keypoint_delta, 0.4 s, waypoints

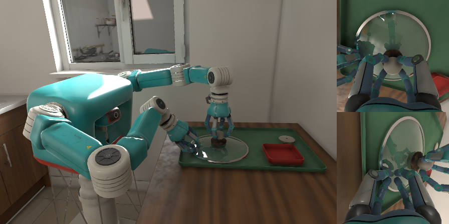R 82 406 768, 66 74 13, 59 -41 -69, 13, tips 0 -14 123, 13 0 123, 0 13 123, -14 0 124. L 172 371 794, 0 100 1, 49 -1 87, 33, tips 0 20 121, 20 0 122, 0 -26 122, -26 0 123. Base. Camera 433, -1 33 94, 100 4 0

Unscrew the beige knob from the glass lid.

R501504500497504503502500497t500498501i500500500m500500500r491500504 L498500498477501511522501488t500502500i502500500m500498500r498500500 B500500500
